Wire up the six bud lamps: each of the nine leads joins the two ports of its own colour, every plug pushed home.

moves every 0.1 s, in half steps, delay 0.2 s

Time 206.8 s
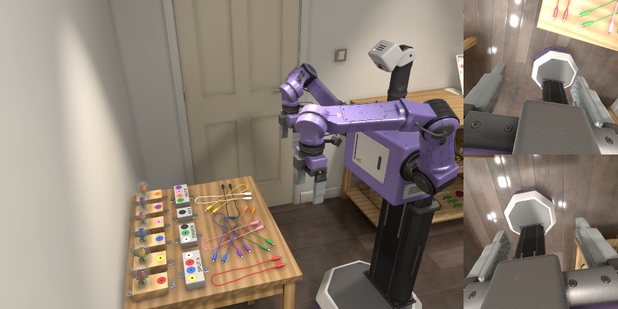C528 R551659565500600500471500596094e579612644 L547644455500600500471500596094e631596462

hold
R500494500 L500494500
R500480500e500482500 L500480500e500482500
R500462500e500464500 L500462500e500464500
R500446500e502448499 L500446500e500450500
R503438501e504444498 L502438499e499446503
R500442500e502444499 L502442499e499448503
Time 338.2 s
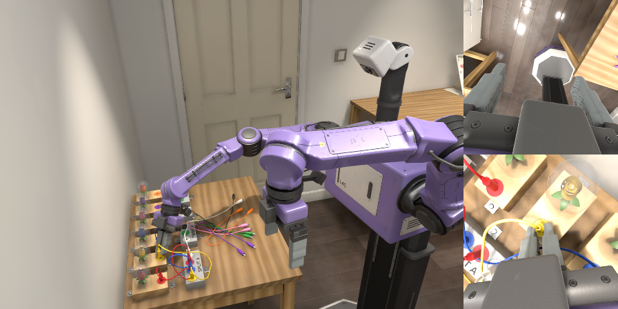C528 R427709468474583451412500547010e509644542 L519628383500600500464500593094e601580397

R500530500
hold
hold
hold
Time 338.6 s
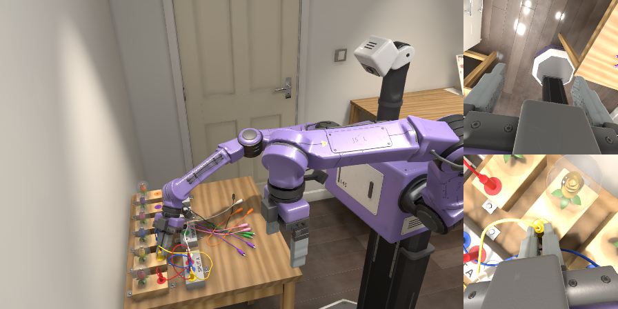C528 R427711468473582450412500547010e509645542 L519628383499600500464500593094e601580397

R499510503502500499500
R500502504500500500511
R500500504
hold
hold
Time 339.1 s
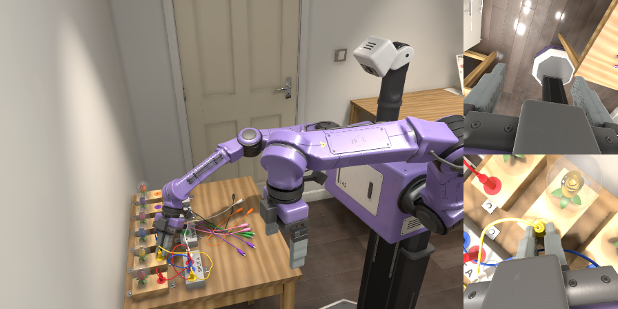C528 R427711469473582450412500547021e509645543 L518628383500600500464500593094e601580397

R503492501
R508474512502500499500
R516452528505502497500
R535430552514504493500e508438561
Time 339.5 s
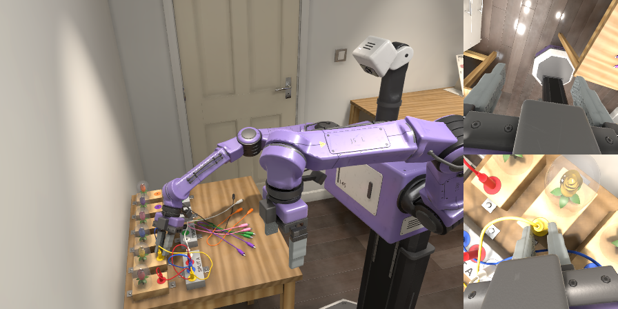C528 R428710469473583450412500547021e509644544 L518628383500600500464500593094e601580397

R554424573522508487500e516428572
R574430595533512481500e520424571
R585446607541514475515
R593466615547516470500
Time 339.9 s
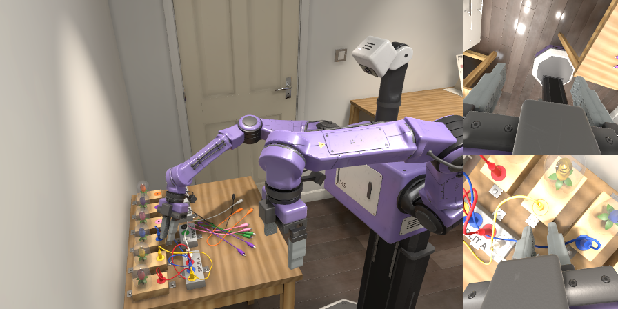C528 R435698480477589461414500551021e511632555 L518628383500600500464500593094e601580397

R594480616550518466500
R596490615551518463500
R595492614552518461500e516464514
R594498612553516458500e512472505
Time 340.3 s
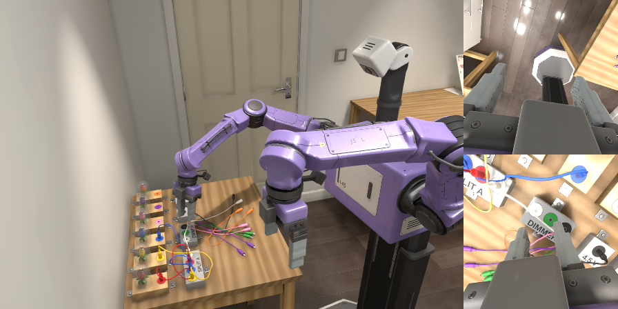C528 R451693499491599488419500559036e515621563 L518628383500600500464500593094e601580397

R591500611552516456500e508476498
R590506609553516454500e504480489
R588508606553516454500e501484484
R588512604554516451500e497490477
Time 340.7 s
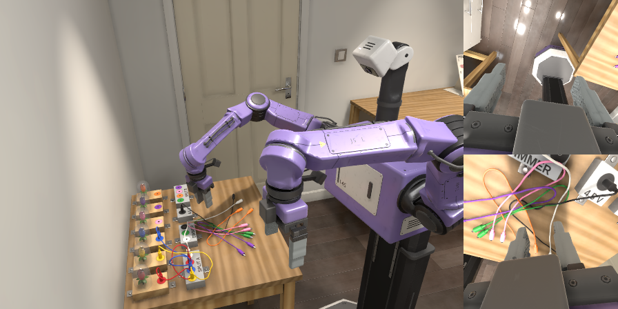C528 R467693518516597517426500567036e517617564 L518628383500600500464500593094e601580397

R585514603551516450500e493496472
R583522599550516448500e488506466
R579532597547514447500e482518464
R571546585544514449500e475536459
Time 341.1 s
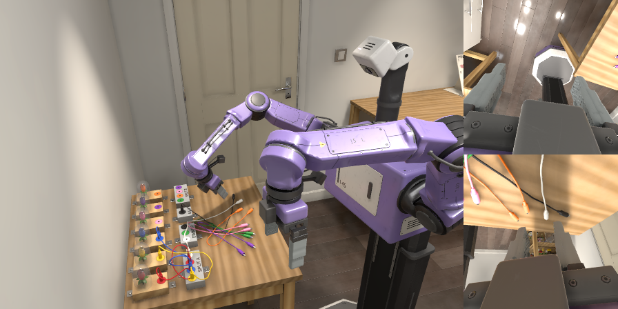C528 R482696536545579541433500574036e517616561 L518628383500600500464500593094e601580397

R559556573538512454500
R541564551528510466500
R524562530518506478500
R513542512510502488500
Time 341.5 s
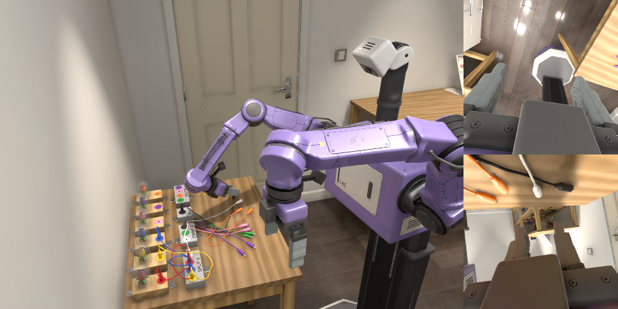C528 R493705549567553552438500579036e513623554 L518628383500600500464500593094e601580397

R504520504
hold
hold
hold
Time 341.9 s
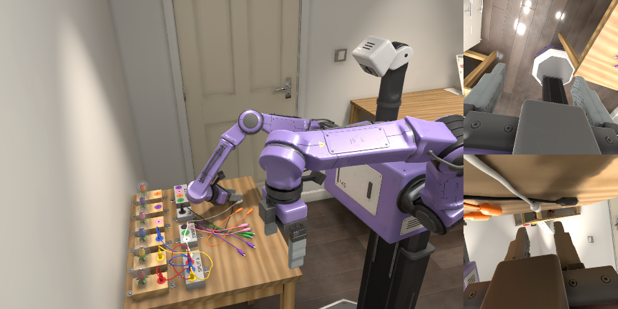C528 R495710550570547554439500579036e511628551 L518628383500600500464500593094e601580397

R504508503496498504488
R507518505494496510500
R510528506491494513500
R512534505492494511500
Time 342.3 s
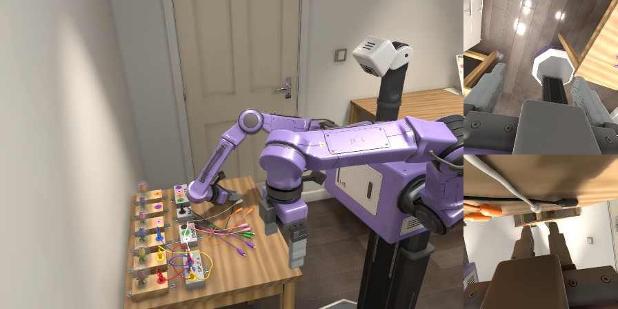C528 R495711550569549554439500579024e511628551 L518628383500600500464500593094e601580397

R508534503493496508500e504512527
R505530502
hold
R500508500
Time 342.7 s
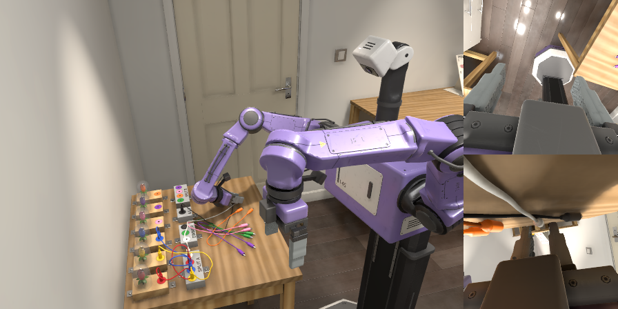C528 R497717551564555553436500577024e512629557 L518628383500600500464500593094e601580397

R500502500
R500502500500500500476
hold
hold
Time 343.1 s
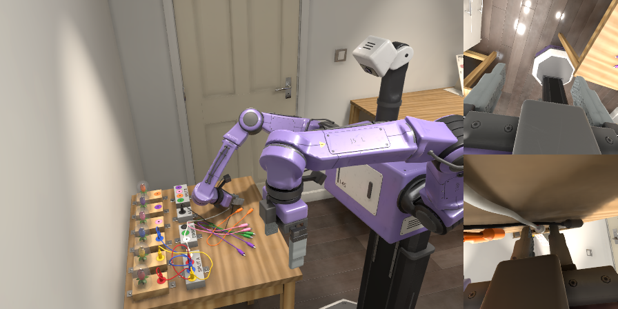C528 R497718551564556553436500577024e512630557 L518628383500600500464500593094e601580397

hold
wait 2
R497480495493502508500
R491456487486504516500
R479434470477508529500
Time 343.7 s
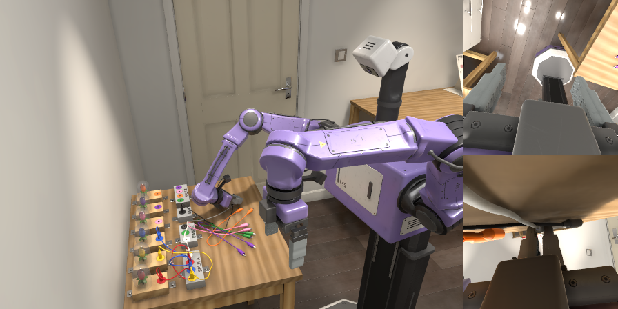C528 R497718551564556553436500577010e512630557 L518628383500600500464500593094e601580397

R466426454471512537500e537444562
R453428436466514544500e538454557
R444434423466516548500e534466550
R437444415465518551500
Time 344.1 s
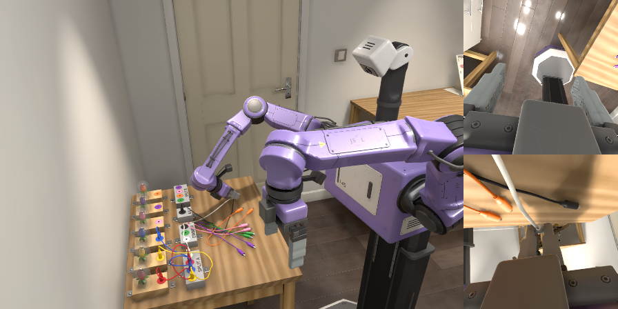C528 R491706544553576539441500581010e518620568 L519628383500600500464500593094e601580397

R436450411466518553500
R433456410466518553500
R433460410469518554500
R430466410471520555500e512496514
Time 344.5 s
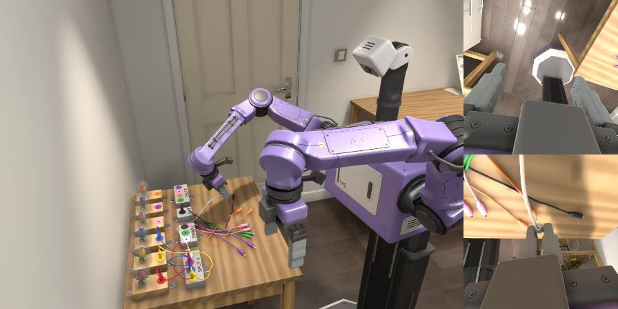C528 R480697529529594517450499587010e522615573 L518628383500600500464500593094e601580397

R430472410471520555500
R428476409474520555500
R424480410477518556500
R421486410477518556500
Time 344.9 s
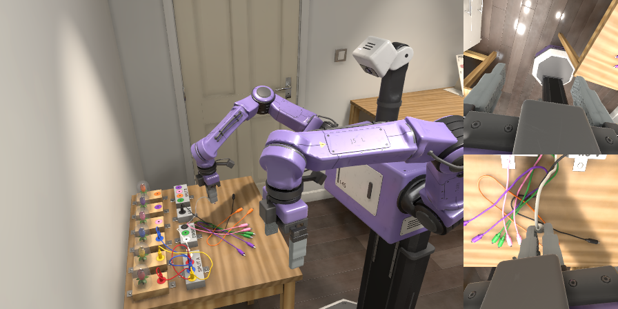C528 R469692516502600502460499592010e523614574 L518628383500600500464500593094e601580397

R421492408478518555500e484492463
R419502409481520556500e478494446
R418514411484518553500e472496431
R429542428487514542500e469510428
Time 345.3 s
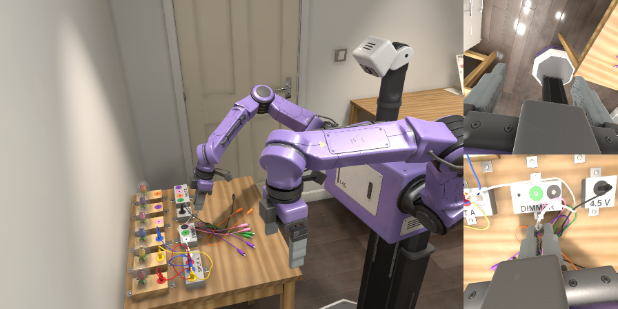C528 R454689499465593490472499596010e521612568 L518628383500600500464500593094e601580397

R445568449492508529500e468526436
R467580474
R487576491
R505556502499500503500
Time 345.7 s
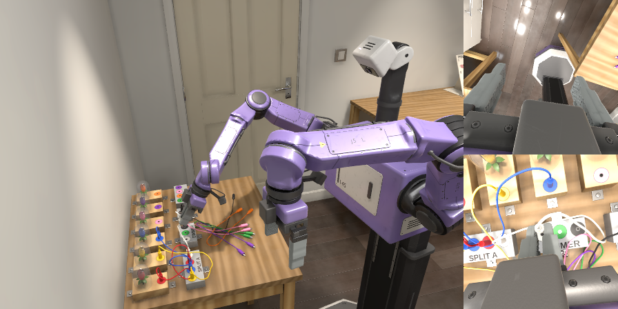C528 R443698488447584488479500598010e516615557 L518628383500600500464500593094e601580397

R521536507
R528516506
R528508506
hold
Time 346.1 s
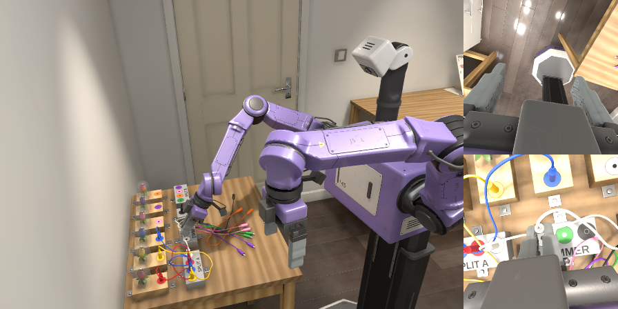C528 R445706489446583488479500598010e515617556 L518628383500600500464500593094e601580397

hold
hold
hold
hold
R497488499
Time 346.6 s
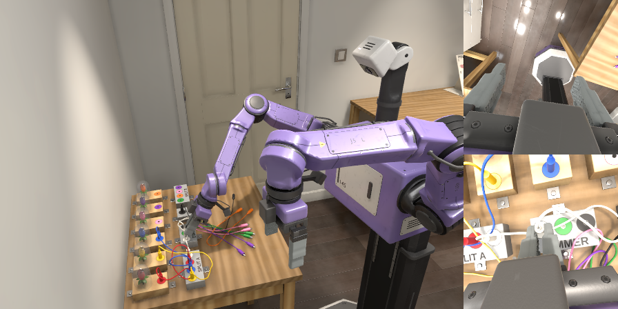C528 R447706489446583488479500598010e515616556 L518628383500600500464500593094e601580397

R491478496
R481480494
R474494493
R478514496
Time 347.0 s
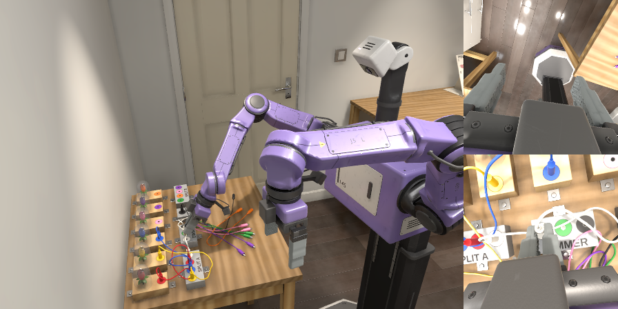C528 R446704489446583488479500598010e516615556 L518628383500600500464500593094e601580397

R487528497e490520489
R503526501e494514496
R514516502e498506505
R523506506
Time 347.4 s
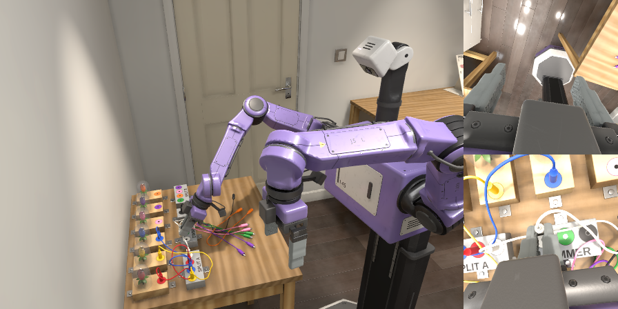C528 R443706488446583488479500598010e514617554 L518628383500600500464500593094e601580397

R528502506
R521500505
hold
hold
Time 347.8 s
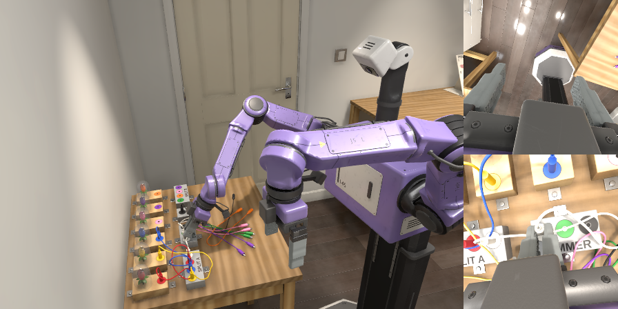C528 R447708489446583488479500598010e515617556 L518628383500600500464500593094e601580397

hold
R499502498
R499504498501500502500
R502506499
R500510500
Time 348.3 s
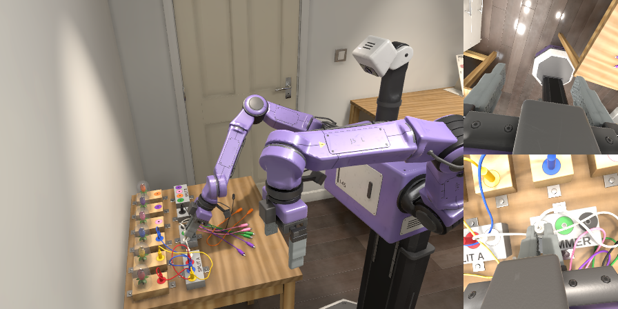C528 R448708489446583488479500598010e515617556 L518628383500600500464500593094e601580397

R500516500
R500522500
R500526500
R500530500
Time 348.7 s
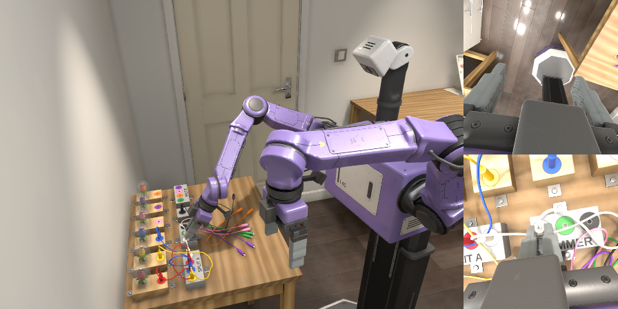C528 R448709489445583488479500598010e514617555 L519628383500600500464500593094e601580397

R500530500
hold
hold
hold
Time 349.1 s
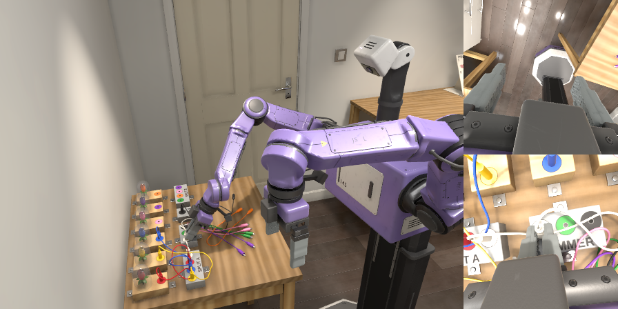C528 R448711489443582488479500598010e514618554 L519628383499600500464500593094e601579397

R499510503501500497500
R500502504500500500511
R500500504
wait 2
R503492501
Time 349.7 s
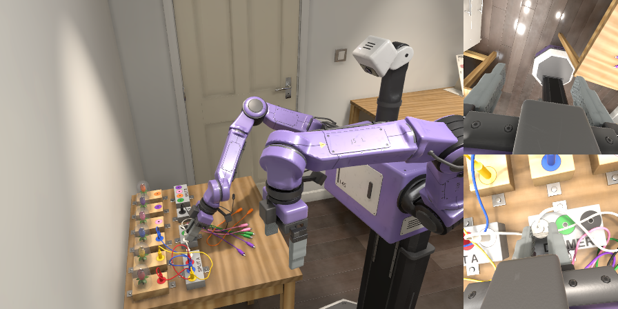C528 R447711489443582488479500598021e514618555 L518628383500600500464500593094e601580397

R511474504501500497500
R522452509502498495500e517476530
R541430524504494485500e530464552
R558420540506490472500e538464568
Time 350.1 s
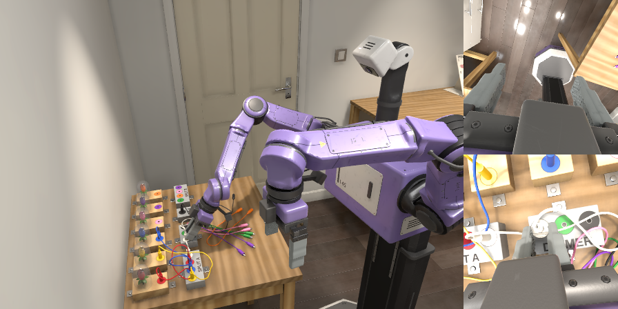C528 R448709490444582488479499598021e516616557 L518628383500600500464500593094e601580397

R571428558513486458500e540474572
R579446568517480445515e533490566
R580468574520476437500e522502549
R578482575522476433500e512504530
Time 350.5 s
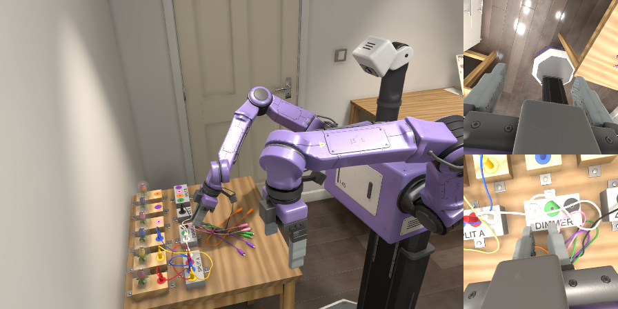C528 R458696497459591490473499596021e522611569 L519628383500600500464500593094e601580397

R573492575527476433500e501504506
R571496574529476432500
R568502573531478433500
R567508572534480434500
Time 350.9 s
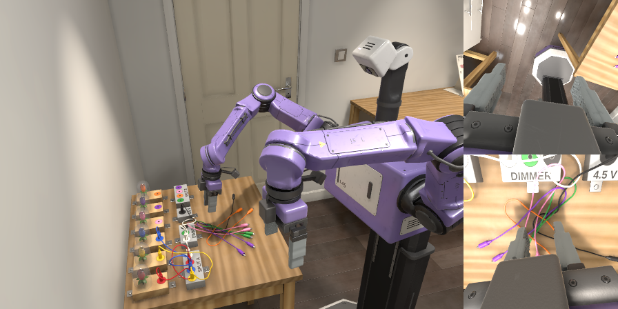C528 R470693509492600498462499592036e524612573 L518628383500600500464500593094e601580397

R563512569537480435500
R560516566539480436500e470512435
R557524565542480437500e464524428
R554534563543480438500
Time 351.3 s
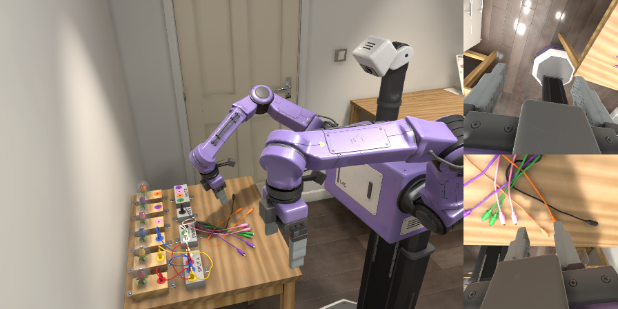C528 R483694522533592520449500586036e520612564 L518628383500600500464500593094e601580397

R547548555540482446500
R538560544535486454500
R526564530526490467500
R515560517518494478500
